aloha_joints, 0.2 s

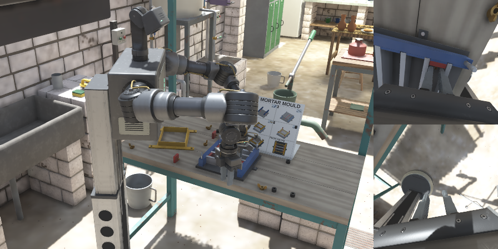R joints 103 27 -121 129 -63 -6 -25, 402 -200 1072, 0 0 -100, 53 -85 0, 32. L joints 75 27 -108 93 -66 -14 -51, 488 208 920, 0 -1 -100, -42 -91 1, 14. Torso joints 916. Base. Camera 296 -1504 1933, -4 90 -43, 100 4 1
[1.311, 0.476, -1.877, 1.616, -1.146, -0.249, -0.882, 0.13, 1.797, 0.470, -2.108, 2.246, -1.104, -0.105, -0.438, 0.29, 0.916, 0.000, 0.000, 0.000]

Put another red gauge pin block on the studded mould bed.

[1.404, 0.536, -1.880, 1.748, -1.204, -0.213, -0.809, 0.13, 1.800, 0.469, -2.107, 2.247, -1.105, -0.102, -0.436, 0.29, 0.915, 0.000, 0.000, 0.000]
